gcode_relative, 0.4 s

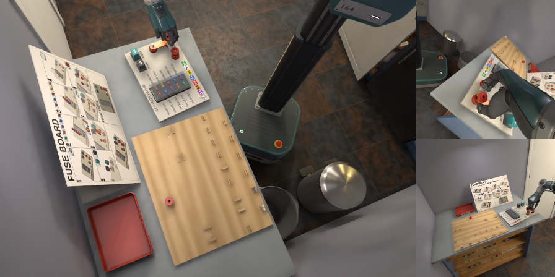R 144 -528 68, 1 2 -100, 63 78 2, 38, tips 15 20 124, 24 73 125, 6 73 125, -10 41 66, -21 39 59. Base. Camera 796 -244 1045, -32 -2 -95, -31 95 8

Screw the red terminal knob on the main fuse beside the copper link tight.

G91 G1 X0.9 Y-1.0 Z0.2 A0.6 B-0.6 C45.2 S38.1
